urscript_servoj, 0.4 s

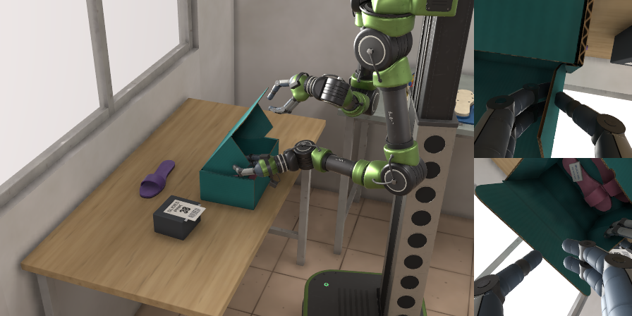R joints -69 -7 130 -96 -104 -95, 384 -35 342, 77 -19 -60, -33 70 -64, 24, tips 0 -21 145, 12 19 147, -12 20 146. L joints -34 -23 108 -75 -53 -13, 489 77 157, 88 -38 -29, 38 92 -6, 0, tips 0 9 144, 12 -6 145, -12 -6 145. Torso joints 691. Base. Camera 268 1844 1255, 11 -85 -51, -99 -12 0
servoj([-1.1990, -0.1276, 2.2775, -1.6714, -1.8227, -1.6526]) # right
rq_move(207) # right
set_thumb([0.000, -0.021, 0.145]) # right
set_index([0.012, 0.019, 0.147]) # right
set_middle([-0.012, 0.020, 0.146]) # right
servoj([-0.5964, -0.4059, 1.8857, -1.3099, -0.9170, -0.2268]) # left
rq_move(255) # left
set_thumb([0.000, 0.009, 0.144]) # left
set_index([0.012, -0.006, 0.145]) # left
set_middle([-0.012, -0.006, 0.145]) # left
set_torso([0.691])
set_base([0.000, 0.000, 0.0000])

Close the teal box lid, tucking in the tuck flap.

servoj([-1.0551, 0.1270, 2.1314, -1.6746, -1.5582, -2.1926]) # right
rq_move(205) # right
set_thumb([0.000, -0.022, 0.145]) # right
servoj([-0.5966, -0.4040, 1.8826, -1.3108, -0.9154, -0.2292]) # left
set_thumb([0.000, -0.005, 0.138]) # left
set_index([0.012, 0.012, 0.135]) # left
set_middle([-0.012, 0.003, 0.141]) # left
set_base([0.000, 0.000, 0.0002])
